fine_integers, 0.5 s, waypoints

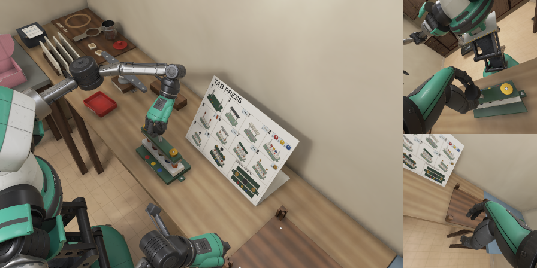R 440 -411 258, 0 -1 -100, 100 -1 0, 50, tips 15 14 124, 24 79 126, 7 79 126, -10 40 66, -21 39 59. L 491 91 198, 1 0 -100, 86 51 1, 36, tips 16 -19 125, 24 -71 125, 6 -71 125, -10 -42 56, -22 -42 51. Base. Camera 313 -658 1064, 27 58 -77, 91 -42 0
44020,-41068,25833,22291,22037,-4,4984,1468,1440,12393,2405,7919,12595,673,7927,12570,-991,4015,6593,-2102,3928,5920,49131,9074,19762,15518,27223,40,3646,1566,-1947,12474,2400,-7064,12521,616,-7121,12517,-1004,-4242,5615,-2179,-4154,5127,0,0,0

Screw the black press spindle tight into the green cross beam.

43955,-41042,25799,22260,22087,44,4992,1454,1448,12395,2403,7932,12594,670,7933,12566,-996,4007,6589,-2109,3927,5898,49050,8978,19696,17865,25819,110,2165,1616,-3274,12230,2303,-6552,12397,620,-6651,12364,-1014,-4265,5583,-2117,-4067,5204,8,14,-5
